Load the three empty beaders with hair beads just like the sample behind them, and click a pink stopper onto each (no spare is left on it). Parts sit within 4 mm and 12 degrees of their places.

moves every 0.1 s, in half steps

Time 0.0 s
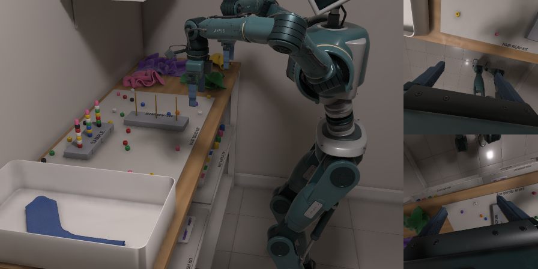C527 R525641679501600500478500402110e565596741 L494635576499600500522500597110e550570526

hold
B501500502
B503501509
B505502518
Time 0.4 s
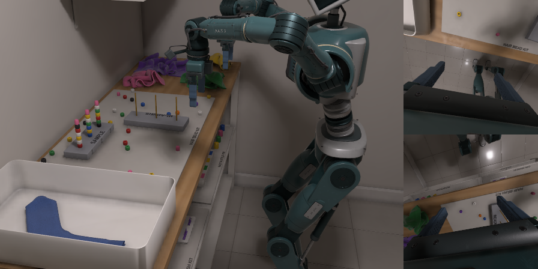C527 R523641677501600500480500402110e563596741 L494635574499600500521500598110e550570525

B507504527
B510505536
B513506544
B515507551
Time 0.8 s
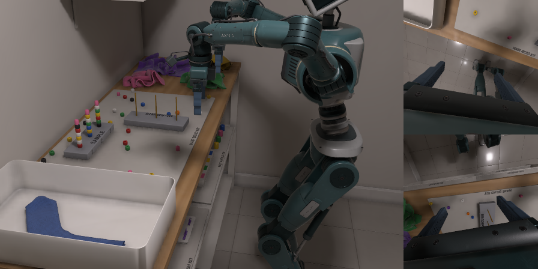C527 R513641664501600500492500400110e547596734 L496635558499600500509500600110e557570517

B516508558
B518509564
B519509569
B520510573
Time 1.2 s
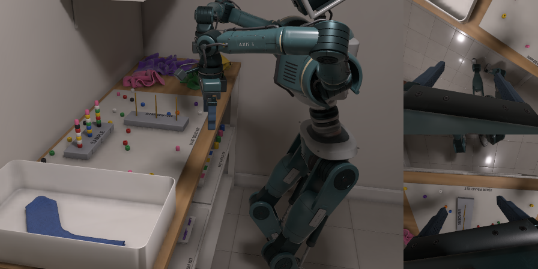C527 R499641641501600501512500401110e519596716 L504635533499600500489500599110e571570506

B521511577
B522512579
B523511580
B523511580
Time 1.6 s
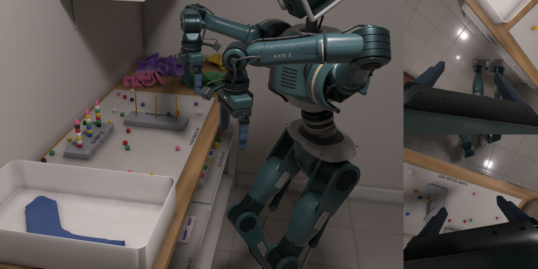C527 R490641613501600501533501405110e491596687 L517635509499600500468500595110e591570496

B522511580
B521511578
B521511575
B520511572
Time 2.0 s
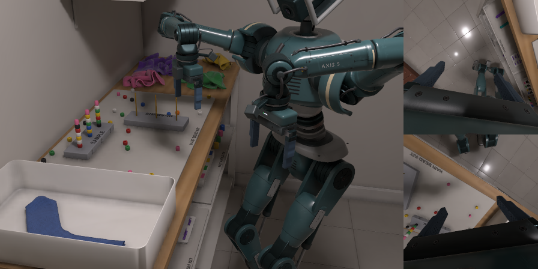C527 R487641576500600501557501418110e470596653 L541635483499600500444500583110e613570490

B519510567
B517508561
B515507554
B513506547
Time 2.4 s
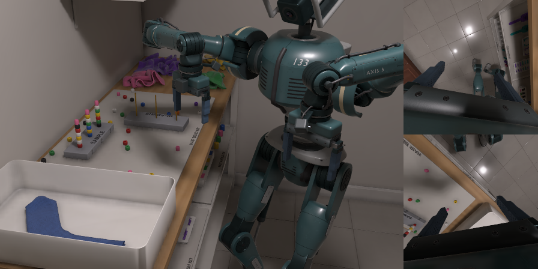C527 R490641552500600501570501429110e459596622 L560635470499600500430500571110e631570490

B511505540
B509504532
B507503524
B504502515
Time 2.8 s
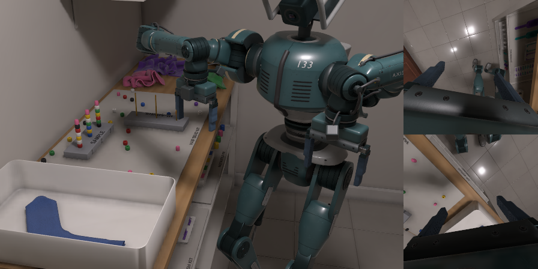C527 R494641540500600501577501436110e456596605 L571635465499600500424500565110e640570491

hold
hold
hold
hold
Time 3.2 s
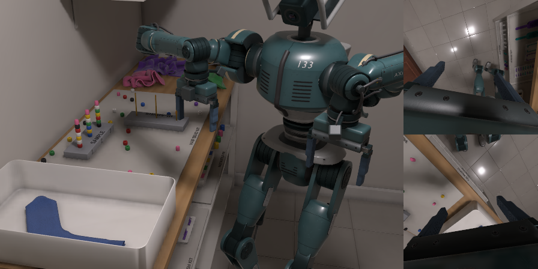C527 R494641540500600501577500436110e456596604 L571635465499600500424500565110e641570492

hold
hold
hold
R500500500500546500460
R500500500500592500460
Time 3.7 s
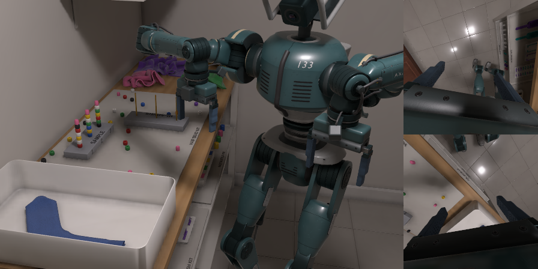C527 R494641539500600501568501426110e456596604 L571635465500600500424500564110e641570492

R500500500500608500460
R500500500500608500460e505478505
R500500500500610500460
R497500504500604500460
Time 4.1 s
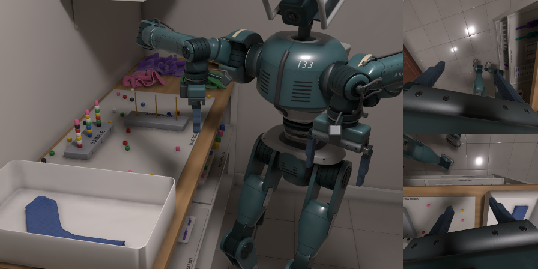C527 R494641540500600501492501400074e457592604 L571635465500600500424500564110e641570492

R487512516498570498460
R473522533498534498468
R459526561497526495500
R453522582495530493500
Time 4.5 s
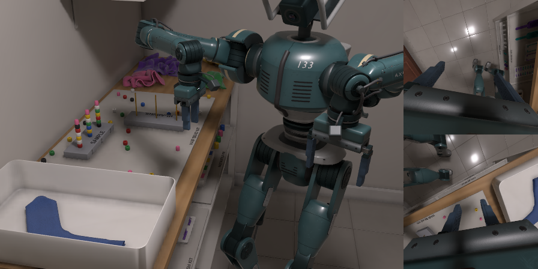C527 R488645547502600499455500411038e454595615 L571635465499600500424500564110e641570492

R452516594496534491500e493526625
R454512595495534493500
R453508592495534493500
R450508594495534493500
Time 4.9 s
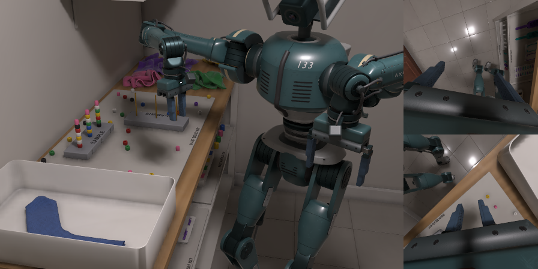C527 R478648568507600494433500426033e455602643 L571635465499600500424500564110e641570492

R448506594495534495500
R448506594495534495500
R445504591495534495500
R443504589493534496500
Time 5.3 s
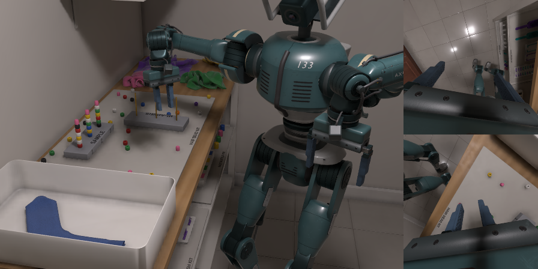C527 R467649588509599487416500445033e465613668 L571635465499600500424500564110e641570492

R441506588493534496500
R441506588493534496500
R437506587495534497500e559538551
R436506585493536496500e553538539
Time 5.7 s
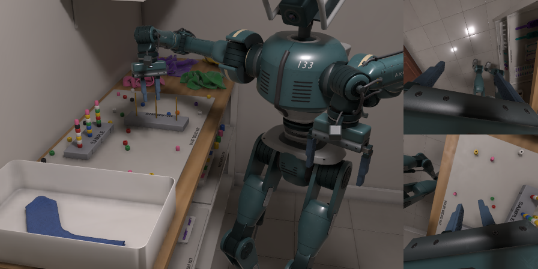C527 R453650607507597479405500469033e480621684 L571635465499600500424500564110e641570492

R432508582492536498500e550530535
R430510582492534500500e543520527
R429510579492534500500e533514519
R427512579492534500500e522514511
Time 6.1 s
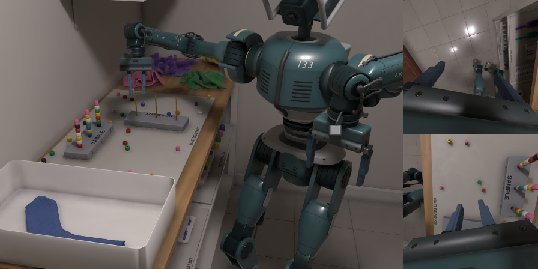C527 R438652625502596470400500495033e489626689 L571635465499600500424500564110e641570492

R423514576492534500500e515510507
R422516572491534502500e507504504
R420520572493536503500e500500500
R417522569493536503500e491500494
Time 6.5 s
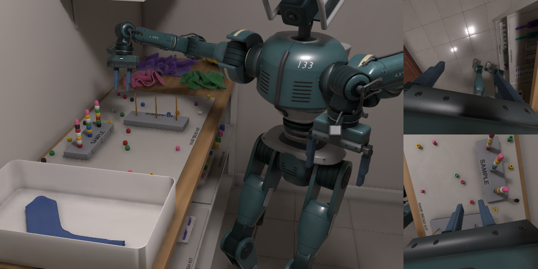C527 R422656642493593465402501522033e491628690 L571635465499600500424500564110e641570492

R414528562491534502500e484498491
R411532557491534504500e476494487
R410540549493534505500e469494482
R411546539493534507500
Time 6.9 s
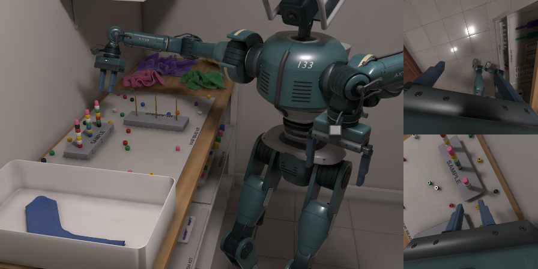C527 R403663655482591462411501546033e486627687 L571635465499600500424500564110e641570492

R411558527493534507500
R415566516493534507500
R428564502494532507500
R447558491497526505500
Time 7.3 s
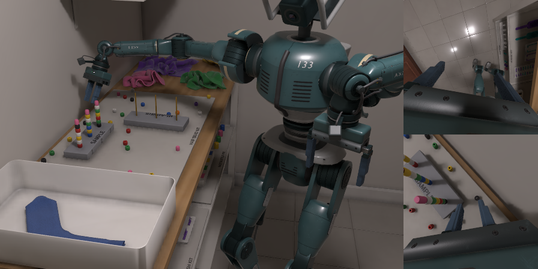C527 R387675660470588463424501565033e478624682 L571635465499600500424500564110e641570492

R466544487497518504500
R480528488497512504500
R489512492
R496502497500502502500
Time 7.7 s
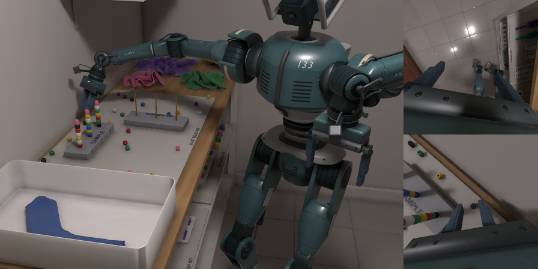C527 R380684658464587466432501574033e475623679 L571635465499600500424500564110e641570492

hold
hold
R495526495
R493550494
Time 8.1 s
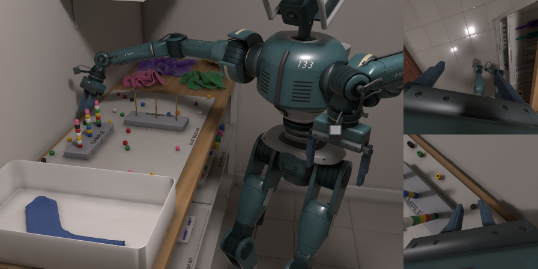C527 R380686658463586466433500574033e474622678 L571635465499600500424500564110e641570492

R495556497e473478474
R498552500e471478472
R500538502
R500518502500500500474
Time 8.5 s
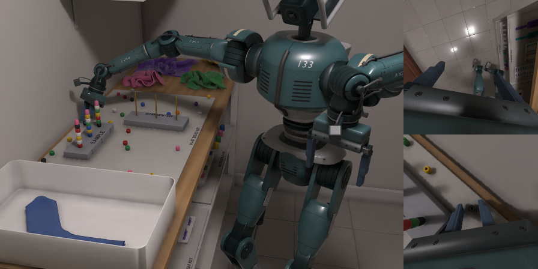C527 R379697658463587466433500574033e469619673 L571635465500600500424500564110e641570492

hold
hold
hold
R500500498
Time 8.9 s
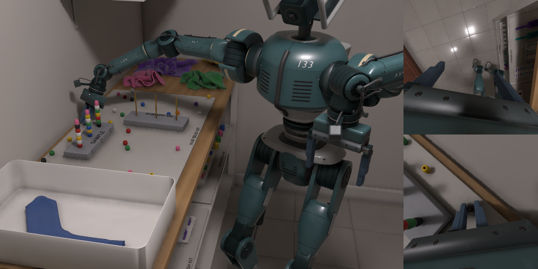C527 R379697658463587466433500574017e468618672 L571635465499600500424500564110e641570492

hold
hold
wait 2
R509478504500496500500
R524452511500490500500e540510547
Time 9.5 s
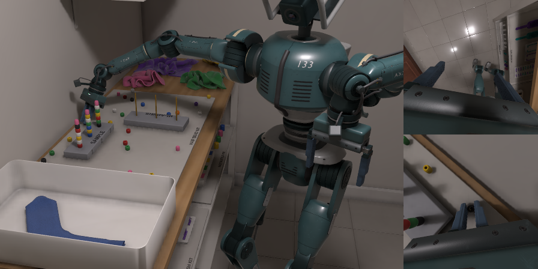C527 R380695658464587466431500573017e470619674 L571635465500600500424500564110e641570492

R545432521500484500500
R564422525500478500500
R576422526500474500500
R587430524500474500500
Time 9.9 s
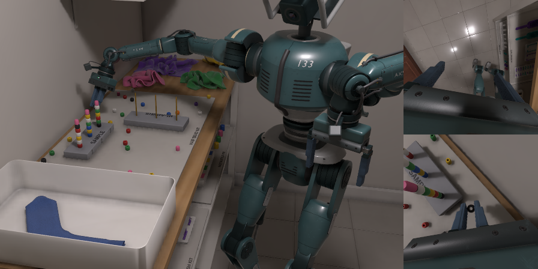C527 R393680663469587461421500562017e485621687 L571635465500600500424500564110e641570491

R594442521500474500500
R600448520500472500500
R603454517498472500500
R603460515498472498500
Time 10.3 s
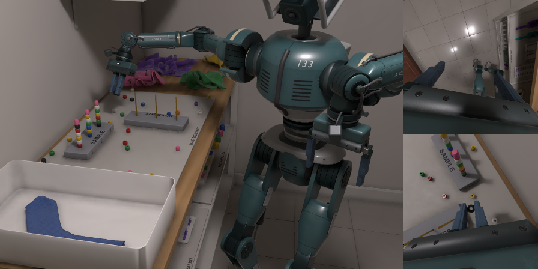C527 R411669667475587457412499548017e502621696 L571635465500600500424500564110e641570491

R593468513498476498500
R580478508498480498500e558506514
R557488501498484498500
R535496497498490500500
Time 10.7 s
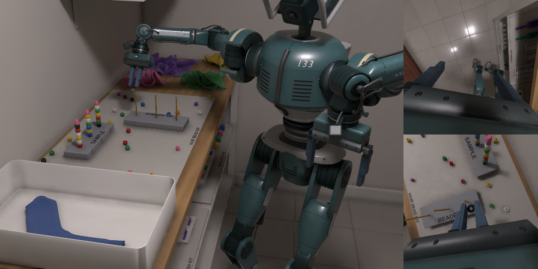C527 R430662670483587454406499533017e515621700 L571635465499600500424500564110e641570491

R517500497498494500500
hold
hold
R493504474
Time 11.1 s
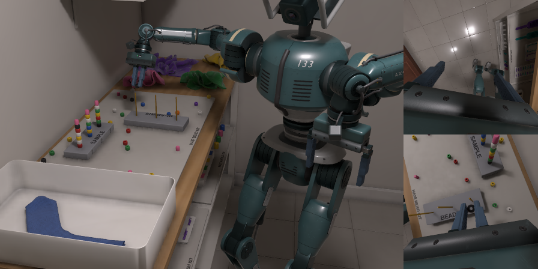C527 R433662670485587452405500530017e517621700 L571635465500600500424500564110e641570491

R491508455
R493510466
R498512489
R500518500
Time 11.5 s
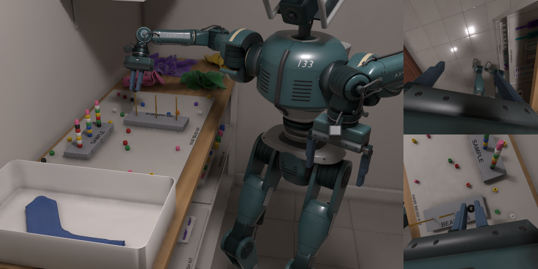C527 R432664664485587452405500530017e515621700 L571635465500600500424500564110e641570491

R500526500
R500536500
R500546500
R500560500e498522498
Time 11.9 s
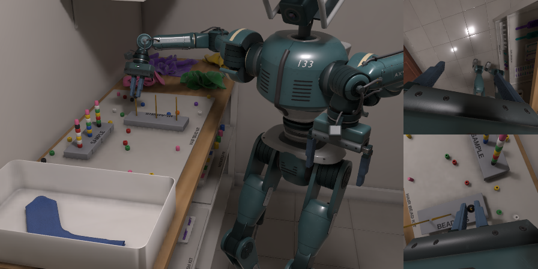C527 R432672664485586452405500530017e515623700 L571635465499600500424500564110e641570491

R500570500e495524497
R500566500e495520497
R500556500e499520496
R500542500
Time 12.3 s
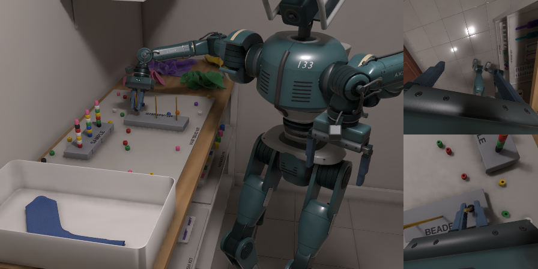C527 R432685664485586452405500530017e514628699 L571635465499600500424500564110e641570492

R500528500500500500516
R500514500
hold
hold
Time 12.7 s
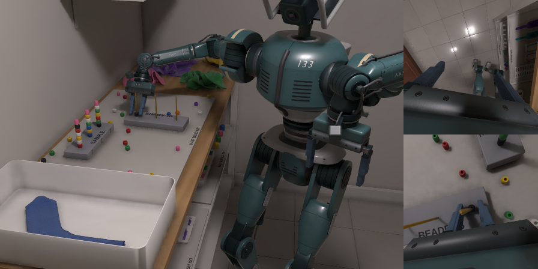C527 R432690664485586452405500530033e514629698 L571635465500600500424500564110e641570492

hold
hold
R503498517502506498500
R503496533504512499500
R499490545504520499500
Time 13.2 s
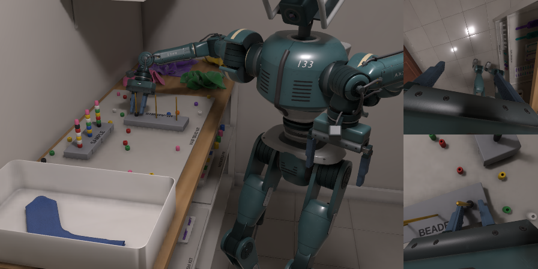C527 R432689667484587454406500534033e515628699 L571635465500600500424500564110e641570492

R489486547504528499500
R473484542505530497500
R461484531507530497500
R453486519507530495500e470488496
